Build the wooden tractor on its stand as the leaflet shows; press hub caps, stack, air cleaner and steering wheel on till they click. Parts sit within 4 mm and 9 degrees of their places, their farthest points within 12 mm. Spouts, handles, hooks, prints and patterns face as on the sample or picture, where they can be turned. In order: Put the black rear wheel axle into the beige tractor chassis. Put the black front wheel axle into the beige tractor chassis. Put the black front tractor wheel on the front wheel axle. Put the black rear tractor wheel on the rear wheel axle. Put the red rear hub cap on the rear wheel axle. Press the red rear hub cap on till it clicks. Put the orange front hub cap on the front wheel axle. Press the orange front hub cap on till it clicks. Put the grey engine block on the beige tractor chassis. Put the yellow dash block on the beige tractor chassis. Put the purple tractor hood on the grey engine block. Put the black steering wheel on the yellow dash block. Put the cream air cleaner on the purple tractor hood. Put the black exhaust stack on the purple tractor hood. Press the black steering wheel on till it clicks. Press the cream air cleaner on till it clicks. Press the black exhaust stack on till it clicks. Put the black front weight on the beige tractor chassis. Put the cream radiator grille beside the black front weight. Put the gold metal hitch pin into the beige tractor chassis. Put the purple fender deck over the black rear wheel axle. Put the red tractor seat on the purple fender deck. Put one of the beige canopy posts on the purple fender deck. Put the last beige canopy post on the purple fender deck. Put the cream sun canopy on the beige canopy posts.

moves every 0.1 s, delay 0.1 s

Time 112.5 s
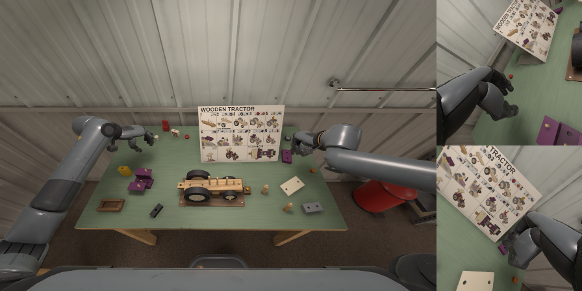C550 R579627349500600500482500598000t523544580i524548624m506544575r487540567e627541255 L419632365499600509438506422033t516478623i526428625m506428624r485427621e395599256 E500550

L535510564512502507500e521496547
L538505564514503509500e524493548
L541499562515505511500e527490547
L540492557516506513500e527486543
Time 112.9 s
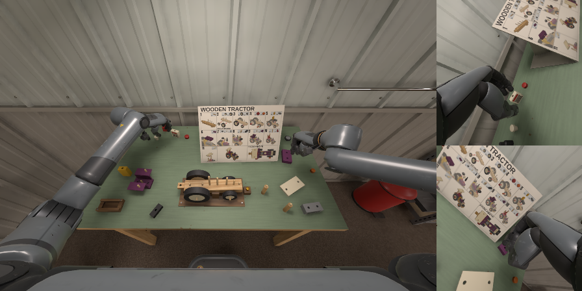C550 R579627349500600500482500598000t523544580i524548624m506544575r487540567e627541255 L431635389489597524435511425033t516478623i526428625m506428624r485427621e402597271 E500550

L538487550516507513500e525485537
R500500499 L532485541514506512500e522485530
L524485530511505510500e517488522
L516488520508504507500e511491514
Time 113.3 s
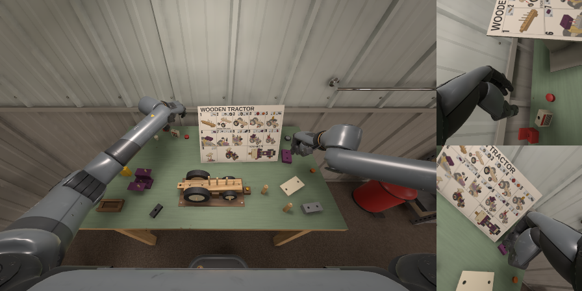C550 R579627349500600500482500598000t523544580i524548624m506544575r487540566e626540255 L445629410475587543426512434033t516478623i526428625m506428624r485427621e412591288 E500550

L508494509
L502498503502501501500
hold
hold
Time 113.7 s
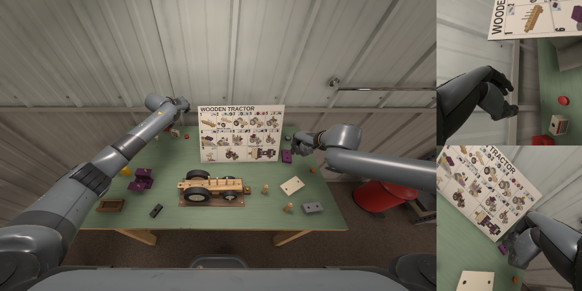C550 R579627349500600500482500598000t523544580i524548624m506544575r487540567e627540255 L448626414473583549423512437033t516478623i526428625m506428624r485427621e416588292 E500550

hold
Lt500501500i500498500
Lt500509501i501490502m500508496r500506498
Lt500521502i502478502m500524478r501519487
Lt500529499i502473499m500524463r502529467
Lt501525497i502478497m500515463r501525455
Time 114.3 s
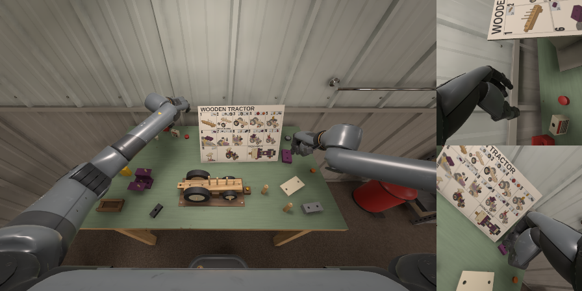C550 R579627349500600500482500598000t523544580i524548624m506544575r487540567e626540255 L448626414473583549423512437048t516494626i527411627m506447609r486443612e416588292 E500550

Lm500505478r500510463
Lm500503491r500500483
Lm500501494r500501494
Lr500501497
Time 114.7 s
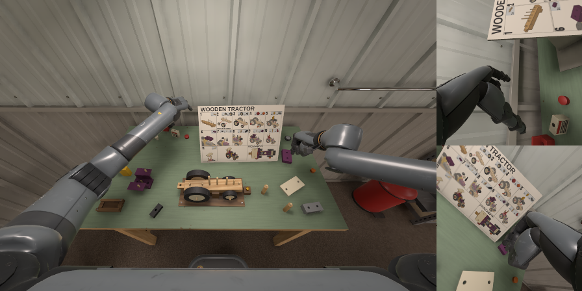C550 R579627349500600500482500598000t523544580i524548624m506544575r487540566e626540255 L448626414473583549423512437070t517512622i529395624m506456579r487459570e416588292 E500550

hold
hold
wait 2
L500506499t500493502i500505501
L500515499t500486502i499511501
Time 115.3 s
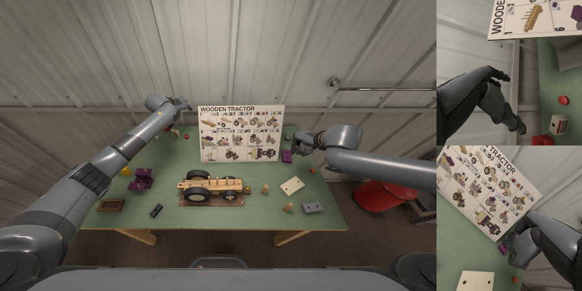C550 R579627349500600500482500598000t523544580i524548624m506544575r487540567e626540255 L448626414473583549423512437071t517513622i529395624m506456575r487460567e416588292 E500550

L500530500t500483501i499515501
L500541500t500487500i499513500
L500549499t500489500i499512500
L500550499t500492500i499512500
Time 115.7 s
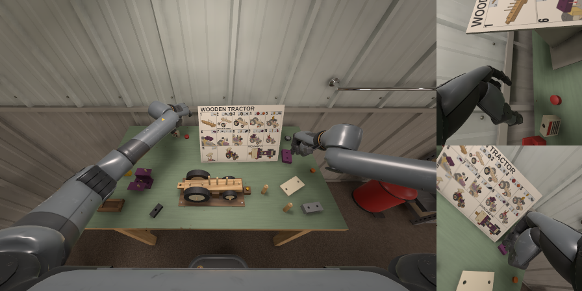C550 R579627349500600500482500598000t523544580i524548624m506544575r487540567e627540255 L448638414473583549423512437045t517496624i527411625m506456575r487460567e419591291 E500550

L500546500t499492500i499510500
L500538500t499496500i499505500
L500526499i500503500
L500515499t500499500
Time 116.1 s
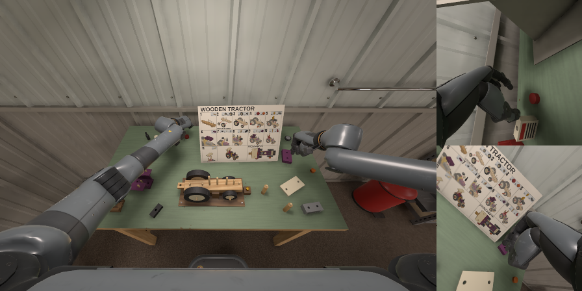C550 R579627349500600500482500598000t523544580i524548624m506544575r487540567e626540255 L448659414473583549423512437030t517486624i526423625m506456575r487460567e428594293 E500550

L500507500t500497500
L500502500t501498500i500503500
Lt500492499i499508499m500500497r500499498
Lt500499500i500499500m500500499r500499500
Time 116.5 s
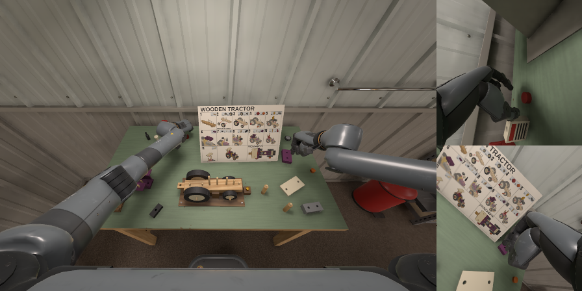C550 R579627349500600500482500598000t523544580i524548624m506544575r487540567e627540255 L448662414473583549423512437026t517484624i526426625m506456575r487460567e430593294 E500550

Lm500500501
Lr500500501
Lm500500501
hold
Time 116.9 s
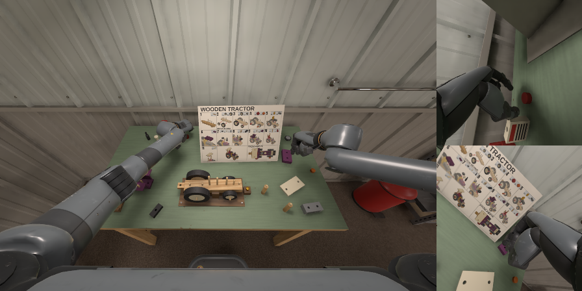C550 R579627349500600500482500598000t523544580i524548624m506544575r487540567e627540255 L448662414473583549423512437026t517483624i526424625m506456575r487459567e430593294 E500550

hold
L500502500
L500504500
L501508500
L500512499t500497500i500503500
L500515499t501496500m500500499
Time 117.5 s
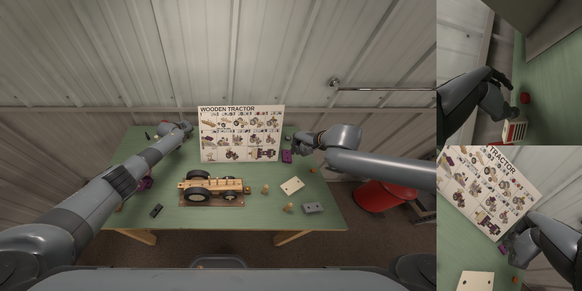C550 R579627349500600500482500598000t523544580i524548624m506544575r487540567e627540255 L448664413473583549423512437026t517483624i526424625m506456575r487459567e432593295 E500550

L500516500t500490499i499509499m500500497r500500498
L501513500t500498500i500503500m500499500r500501500
L500507500t500502500i500499500m500500501
L500503500r500500501
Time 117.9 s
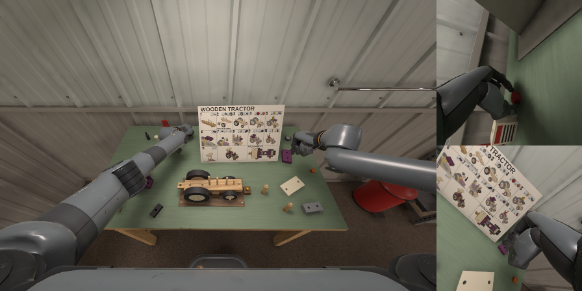C550 R579627349500600500482500598000t523544580i524548624m506544575r487540567e626540255 L448670413473583549423512437017t517477623i526431625m506456574r487460566e438590298 E500550

hold
Lt500503500i500499500
Lt501499500i500502500
Lt500493500i499508500
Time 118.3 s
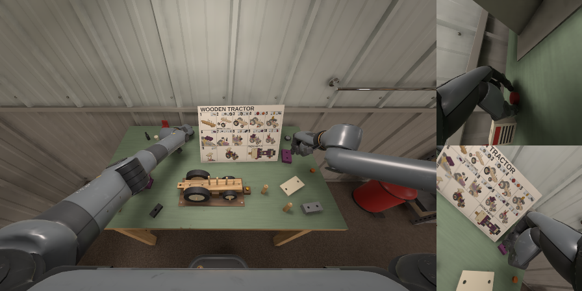C550 R579627349500600500482500598000t523544580i524548624m506544575r487540567e626540255 L448670414473583549423512437019t516478623i526428625m506456575r487460567e439590299 E500550

Lt501500500i500502500
Lt501493499i499506498m500500499r500500499
Lt502487497i499513496m500500497r500500497
Lt502482496i498517495
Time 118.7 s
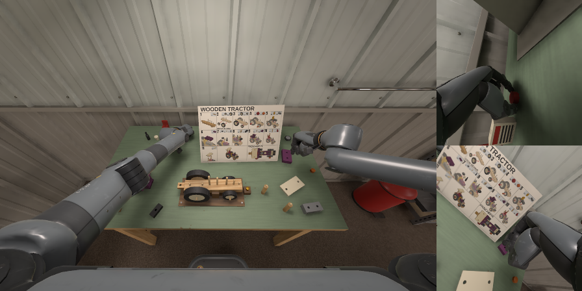C550 R579627349500600500482500598000t523544580i524548624m506544575r487540567e626540255 L448670414473583549423512437013t516474623i525433624m506456575r487460567e439590298 E500550

Lm500500497r500500497
Lt503486497i499513496m500500497r500500497
Lt504485496i499515495m500500497r500500497
L500499499m500500497r500500497
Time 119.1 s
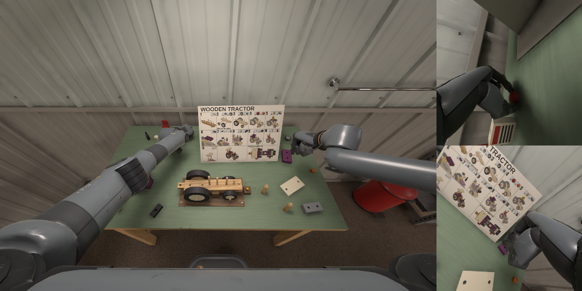C550 R579627349500600500482500598000t523544580i524548624m506544575r487540567e626540255 L448670414473583549423512437010t515472623i525435624m506456571r487460563e439590298 E500550

L500496499m500500497r500500497
L500491500t503490498i499510498m500500497
L499486501t503495499i499505499m500500497r500499498
L500486500m500500497r500499498
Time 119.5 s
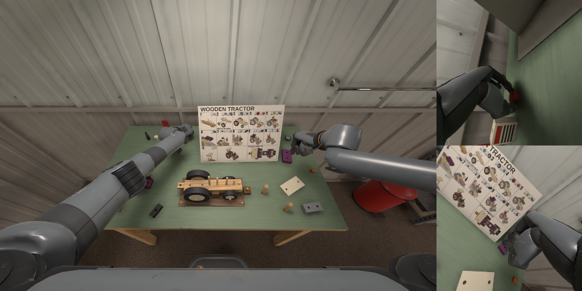C550 R579627349500600500482500598000t523544580i524548624m506544575r487540567e626540255 L448669413473583549423512437010t515472623i525434624m506456567r487460559e436592296 E500550

L499487500m500499498
L500492500r500499499
L500495500
hold
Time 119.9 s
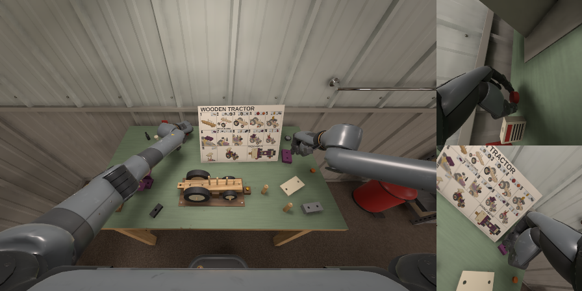C550 R579627349500600500482500598000t523544580i524548624m506544575r487540567e627540255 L448664413473583549423512437011t516473623i525434625m506455564r487458557e431593294 E500550

L500499500
hold
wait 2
B492500500
B481500500
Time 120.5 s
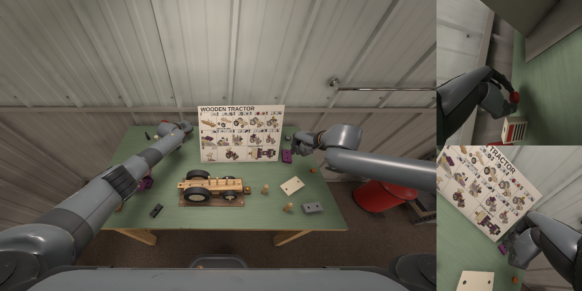C550 R579627349500600500482500598000t523544580i524548624m506544575r487540567e626540255 L448663413473583549423512437011t516472623i525434625m506455564r487458557e431593294 E500550

B474500500
B480500500
hold
hold
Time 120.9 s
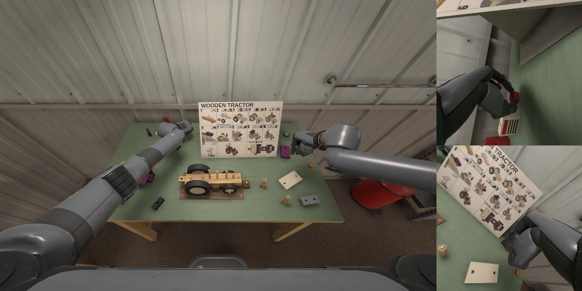C549 R579626349500600500482500598000t523544580i524548624m506544575r487540566e626540256 L448662414473583549423512437011t516472623i525434625m506455564r487458557e431594295 E500550

hold
hold
hold
hold
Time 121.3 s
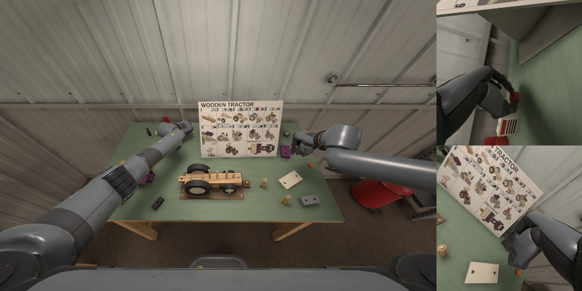C550 R579627348500600499482501598000t523544580i524548624m506544575r487540567e626540253 L448664412473583548423512437011t516472623i525434625m506455564r487458557e431593292 E500550

hold
hold
hold
hold
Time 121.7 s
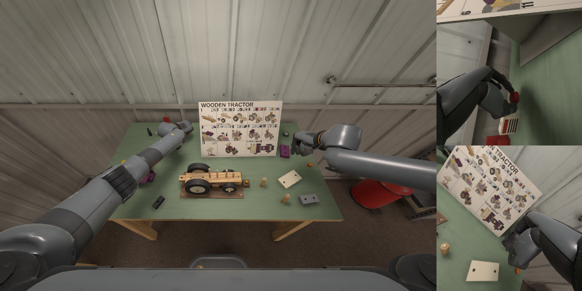C550 R579627349500600500482500598000t523544580i524548624m506544575r487540566e626540255 L448663413473583549423512437011t516472623i525434625m506455564r487458557e431593294 E500550

hold
hold
hold
hold
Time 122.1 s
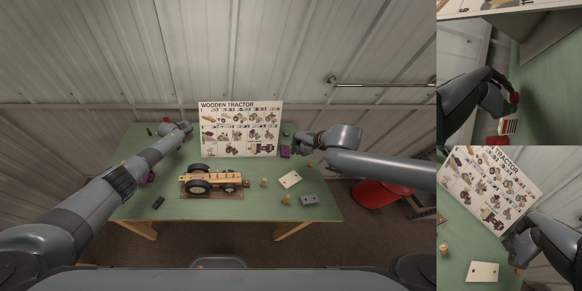C550 R579627349500600500482500598000t523544580i524548624m506544575r487540566e627540255 L448663414473583549423512437011t516472623i525434625m506455564r487458557e431593294 E500550

hold
hold
R494501502499500501500 L501497497500502501500
R486503505498499502500 L501493495499504503500
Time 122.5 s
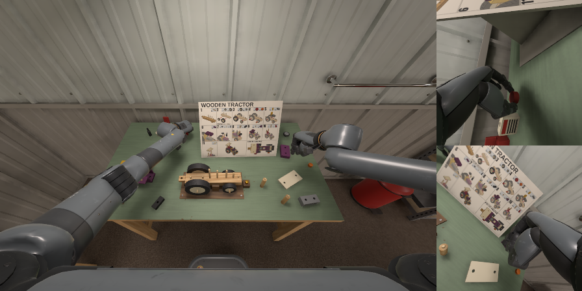C550 R579627349500600499482501598000t523544580i524548624m506544575r487540566e626541255 L448663413473583549423512437011t516472623i525434625m506455564r487458557e430594294 E500550

R474506511497498503500 L502488491498508507500
R464508516495497504500 L503484488497512509500
R457510519493496505500 L504483485497514511500t501493498i500507498r500499500
R454510519493496506500 L504482484498514511500t501491498i499509498
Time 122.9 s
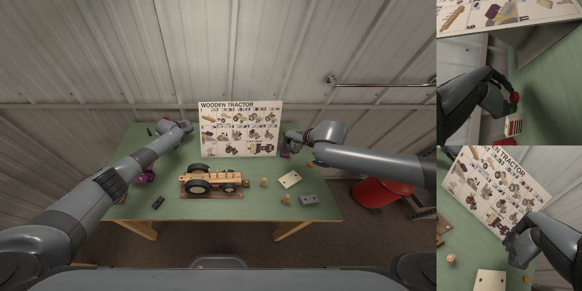C550 R569629353496600495479504598000t523544580i524548624m506544575r487540566e625547263 L449658410471582550416503446011t516472623i525434625m506455564r487458557e423593292 E500550

R452510517493496506500 L505481483499514512500t501489497i499510497
R452510514492496506500 L505480482499514512500t502488497i499512496
R452510512491496507500e476515536 L504480482500515512500t503486496i499514495
R452510511490495507500 L504481483501515511500t503484496i499515495
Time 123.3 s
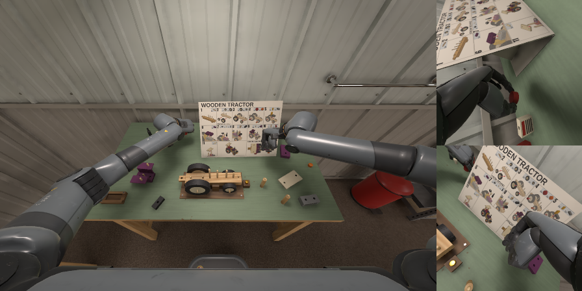C550 R546634360487597480471515595000t523544580i524548624m506544575r487540566e614558282 L451649402468577556407485467010t515472623i525435624m506455564r486457557e411588289 E500550

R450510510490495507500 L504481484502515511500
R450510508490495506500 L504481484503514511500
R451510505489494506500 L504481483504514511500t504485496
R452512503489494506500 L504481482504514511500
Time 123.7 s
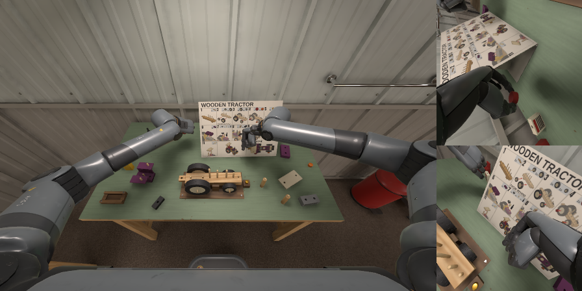C550 R525639363480591464462527588000t523544580i524548624m506544575r487540566e600565295 L453640395469569566406470487010t514471623i525435624m506455564r486457557e403583286 E500550

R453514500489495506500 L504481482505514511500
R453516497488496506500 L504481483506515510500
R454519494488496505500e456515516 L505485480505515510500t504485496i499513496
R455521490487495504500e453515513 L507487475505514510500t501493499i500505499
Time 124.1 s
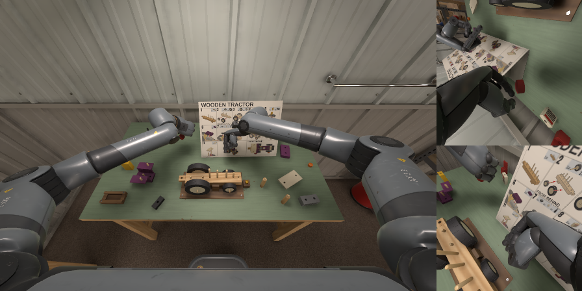C550 R507644362477582448454537580000t523544580i524548624m506544575r487540566e587571302 L455633389473560575410457502000t518460620i524447620m506455564r486457557e397579284 E500550

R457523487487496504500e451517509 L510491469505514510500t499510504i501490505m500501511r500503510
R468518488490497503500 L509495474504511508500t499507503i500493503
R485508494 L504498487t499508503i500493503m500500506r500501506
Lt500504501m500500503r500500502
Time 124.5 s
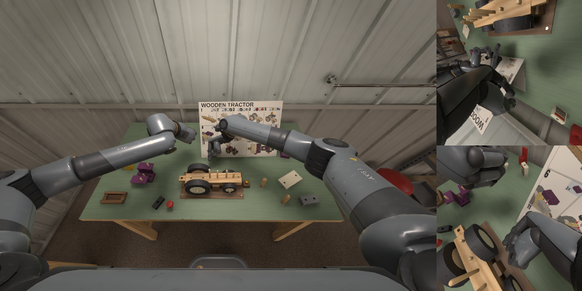C550 R489653356476569432446549569000t523544580i524548624m506544575r487540567e566578306 L460629378481551584419444516000t517465623i525440624m506457573r487460565e392576279 E500550

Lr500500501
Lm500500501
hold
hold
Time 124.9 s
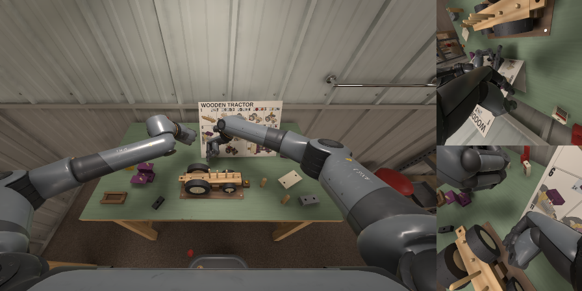C550 R488653357476570432446549569000t523544580i524548624m506544575r487540566e566578306 L459629378481551584419444516004t517468624i525439625m506457575r487460567e391576279 E500550

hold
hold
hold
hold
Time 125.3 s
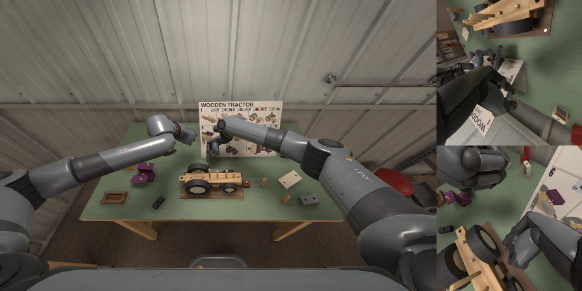C550 R488653357476570432446549569000t523544580i524548624m506544575r487540566e567578306 L459629378481551584419444516004t517468624i525439625m506456575r487460567e391576279 E500550

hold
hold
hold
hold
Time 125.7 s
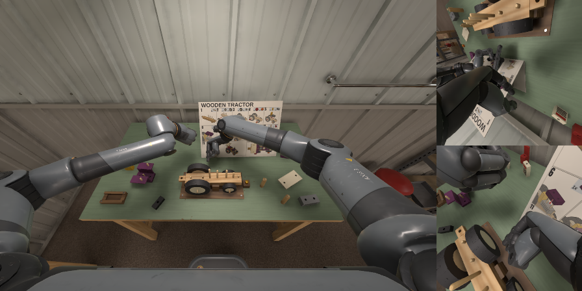C550 R488653357476570432446549569000t523544580i524548624m506544575r487540566e567578306 L459629378481551584419444516004t517468624i525439625m506456575r487460567e391576279 E500550

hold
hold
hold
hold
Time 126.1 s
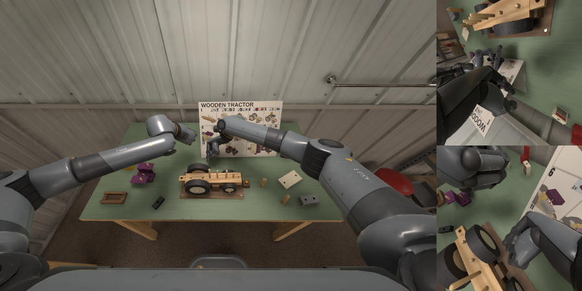C550 R488653357476570432446549569000t523544580i524548624m506544575r487540566e566578306 L459629378481551584419444516004t517468624i525439625m506456575r487460567e391576279 E500550

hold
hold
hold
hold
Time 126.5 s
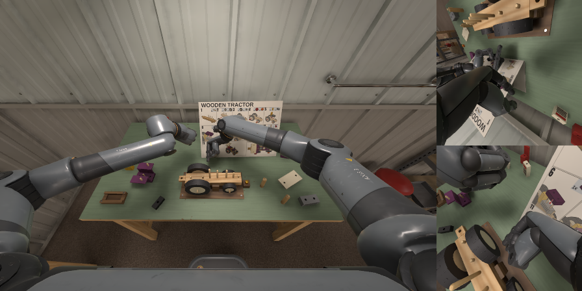C550 R488653357476570432446549569000t523544580i524548624m506544575r487540566e566578306 L459629378481551584419444516004t517468624i525439625m506456575r487460567e391576279 E500550

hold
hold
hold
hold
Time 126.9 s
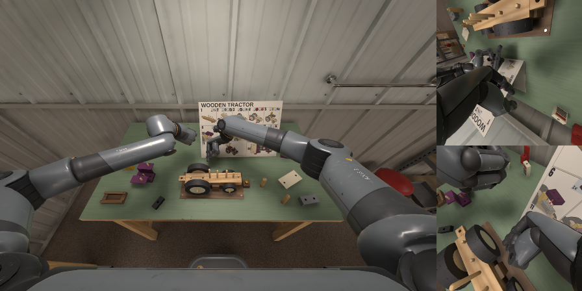C550 R488653357476570432446549569000t523544580i524548624m506544575r487540566e566578306 L459629378481551584419444516004t517468624i525439625m506456575r487460567e391576279 E500550

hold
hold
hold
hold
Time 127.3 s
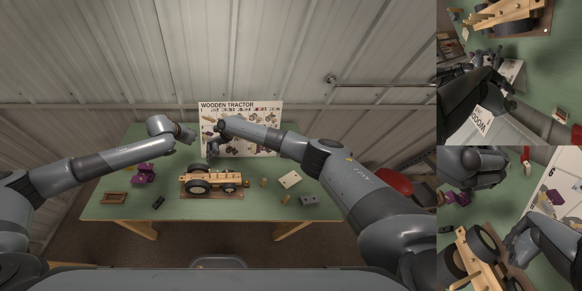C550 R488653357476570432446549569000t523544580i524548624m506544575r487540566e566578306 L459629378481551584419444516004t517468624i525439625m506456575r487460567e391576279 E500550

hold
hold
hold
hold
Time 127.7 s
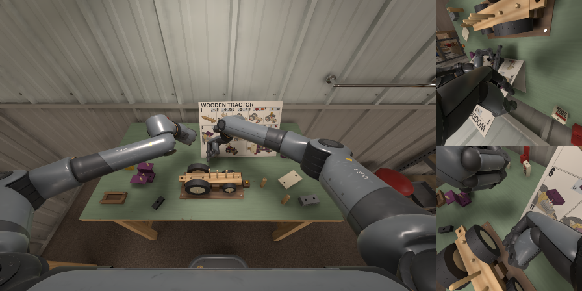C550 R488653357476570432446549569000t523544580i524548624m506544575r487540566e566578306 L459629378481551584419444516004t517468624i525439625m506456575r487460567e391576279 E500550

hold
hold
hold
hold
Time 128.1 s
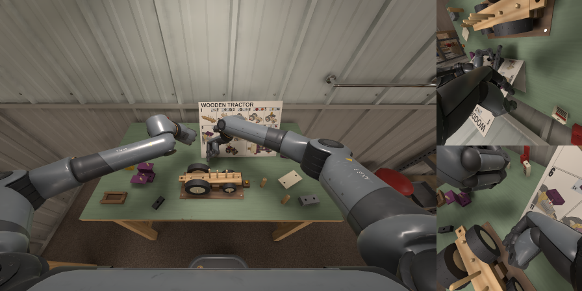C550 R488653357476570432446549569000t523544580i524548624m506544575r487540566e566578306 L459629378481551584419444516004t517468624i525439625m506456575r487460567e391576279 E500550

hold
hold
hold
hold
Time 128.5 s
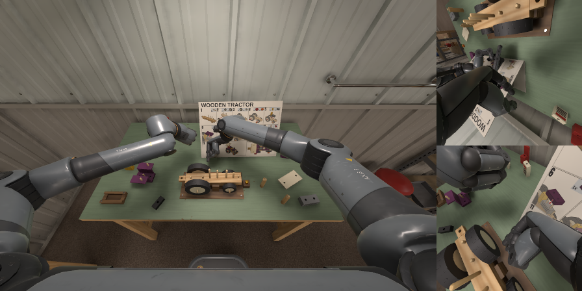C550 R488653357476570432446549569000t523544580i524548624m506544575r487540566e566578306 L459629378481551584419444516004t517468624i525439625m506456575r487460567e391576279 E500550

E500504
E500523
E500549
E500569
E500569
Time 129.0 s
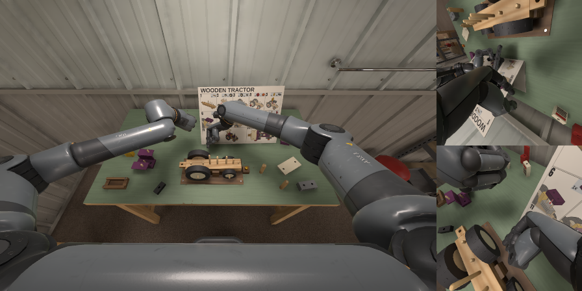C556 R488651359476570432446549569000t523544580i524548624m506544575r487540566e566576308 L459627379481551584419444516004t517468624i525439625m506456575r487460567e391574281 E500557

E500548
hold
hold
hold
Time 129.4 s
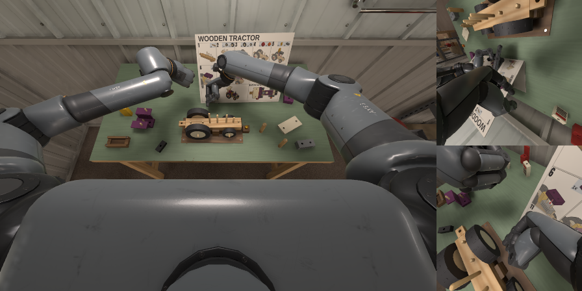C568 R488647362476570432446549569000t523544580i524548624m506544575r487540566e566572312 L459624383481551584419444516004t517468624i525439625m506456575r487460567e391570285 E500569

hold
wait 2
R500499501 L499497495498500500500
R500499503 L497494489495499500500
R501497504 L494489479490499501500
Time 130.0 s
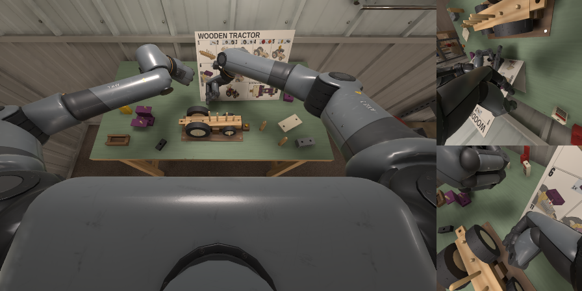C568 R488647363476570432446549569000t523544580i524548624m506544575r487540566e566572312 L459623383481552583419444516004t517468624i525439625m506456575r487460567e391570284 E500569

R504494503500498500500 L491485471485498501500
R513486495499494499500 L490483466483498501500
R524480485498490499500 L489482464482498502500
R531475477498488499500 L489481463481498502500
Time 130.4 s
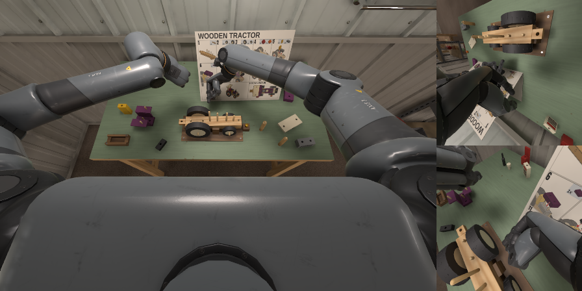C568 R492643362481569430443550565000t523544580i524548624m506544575r487540566e571570312 L455617369478568570419448526004t517468624i525439625m506456575r487460567e385558282 E500569

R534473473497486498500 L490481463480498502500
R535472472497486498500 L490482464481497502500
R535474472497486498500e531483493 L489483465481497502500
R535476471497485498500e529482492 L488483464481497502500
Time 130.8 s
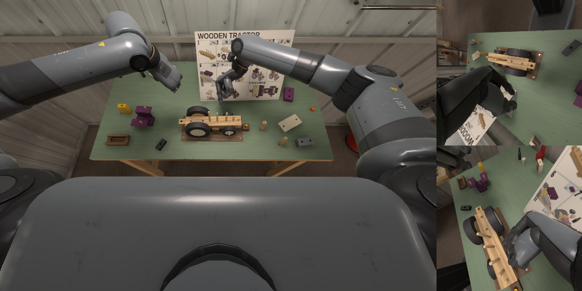C568 R505633353494568427434553554000t523544580i524548624m506544575r487540566e582566310 L451611355475582551419453535004t517468624i525439625m506456575r487460567e382552280 E500569

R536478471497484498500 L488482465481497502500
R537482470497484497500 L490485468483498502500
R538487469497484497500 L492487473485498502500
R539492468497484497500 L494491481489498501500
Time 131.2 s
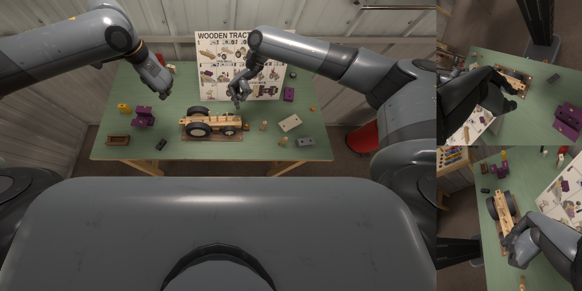C568 R522624340513565425426556536000t523544580i524548624m506544575r487540566e595559305 L447604339472592528418462543004t517468624i525439625m506456575r487460567e380545277 E500569

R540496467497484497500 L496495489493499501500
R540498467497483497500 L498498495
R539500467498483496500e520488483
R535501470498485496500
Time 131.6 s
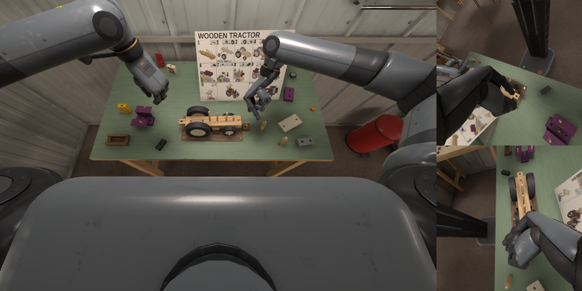C568 R539621327533562429422560517000t523544580i524548624m506544575r487540566e605555298 L445601333470594517418465546004t517468624i525439625m506456575r487460567e380543276 E500569

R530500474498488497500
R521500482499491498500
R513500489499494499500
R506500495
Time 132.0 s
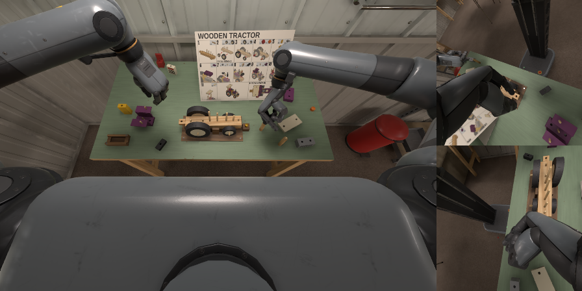C568 R553621317548560436423564502000t523544580i524548624m506544575r487540566e611551292 L445601333470594517418465546004t517468624i525439625m506456575r487460567e380543277 E500569

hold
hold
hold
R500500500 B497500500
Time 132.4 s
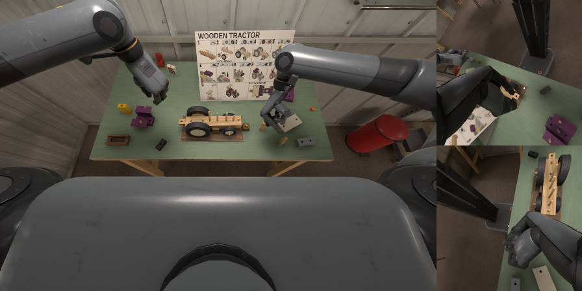C568 R554621315550559436423564499000t523544580i524548624m506544575r487540566e612551291 L445601333470594517418465546004t517468624i525439625m506456575r487460567e380543276 E500569

B489500500
R500500499 B478500500
B465500500
B455500500
